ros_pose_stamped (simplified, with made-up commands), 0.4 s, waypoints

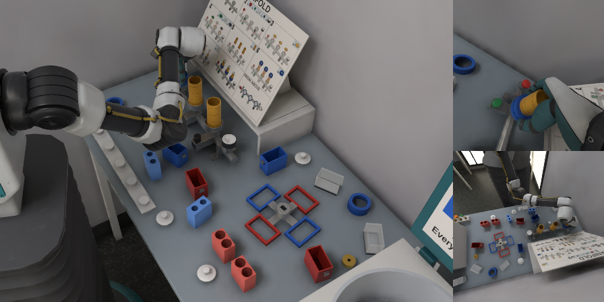R 526 -452 115, 0 0 -100, 97 25 0, 53, tips 15 13 124, 21 81 125, 3 81 125, -12 75 122, -28 90 109. Base. Camera -772 -390 1186, 66 -11 -74, -16 -99 0
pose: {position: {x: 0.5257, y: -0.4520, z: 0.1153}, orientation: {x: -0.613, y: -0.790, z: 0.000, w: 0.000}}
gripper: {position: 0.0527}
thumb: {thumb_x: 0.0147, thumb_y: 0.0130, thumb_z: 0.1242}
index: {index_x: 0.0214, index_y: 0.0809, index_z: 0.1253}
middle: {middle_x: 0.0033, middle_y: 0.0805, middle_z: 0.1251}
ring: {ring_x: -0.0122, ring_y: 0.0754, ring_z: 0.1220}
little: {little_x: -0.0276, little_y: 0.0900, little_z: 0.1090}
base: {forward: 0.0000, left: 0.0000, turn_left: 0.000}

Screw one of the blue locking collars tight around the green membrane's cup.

pose: {position: {x: 0.5266, y: -0.4518, z: 0.1147}, orientation: {x: -0.873, y: -0.487, z: 0.001, w: 0.000}}
gripper: {position: 0.0380}
thumb: {thumb_x: 0.0158, thumb_y: 0.0320, thumb_z: 0.1213}
index: {index_x: 0.0205, index_y: 0.0704, index_z: 0.1242}
middle: {middle_x: 0.0038, middle_y: 0.0751, middle_z: 0.1242}
ring: {ring_x: -0.0122, ring_y: 0.0753, ring_z: 0.1220}
little: {little_x: -0.0276, little_y: 0.0901, little_z: 0.1090}
